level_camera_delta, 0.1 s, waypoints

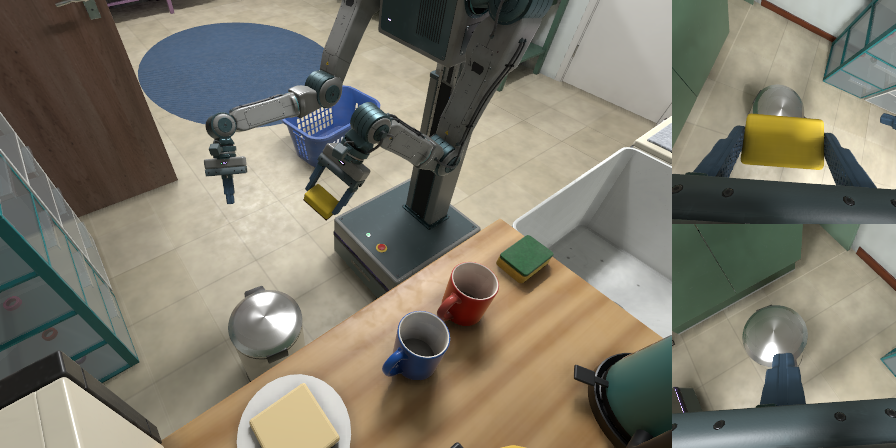R -306 785 799, 8 79 -61, -99 0 -13, 0. L -29 643 662, -50 83 -25, -73 -24 64, 79. Camera 1548, 0 74 67, 100 0 0

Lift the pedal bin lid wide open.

R500546500500500500500 L501545501500500500490
